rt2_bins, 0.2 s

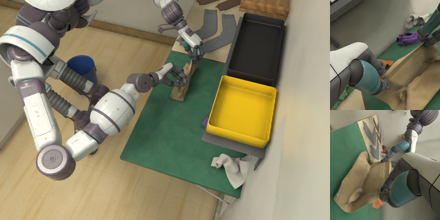R 722 21 906, 73 22 -65, -5 96 27, 0, tips 21 50 153, 25 68 156, 6 62 155. L 738 190 902, 24 -10 -97, -90 36 -26, 0, tips 21 -52 153, 32 -65 156, 6 -62 154. Base. Camera 931 -805 1918, -19 53 -83, 95 32 -1

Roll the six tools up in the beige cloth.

0 121 127 126 131 129 126 255 128 128 128 128 128 128 128 128 128 120 129 126 122 114 129 255 128 128 128 128 128 128 128 128 128 128 128 128
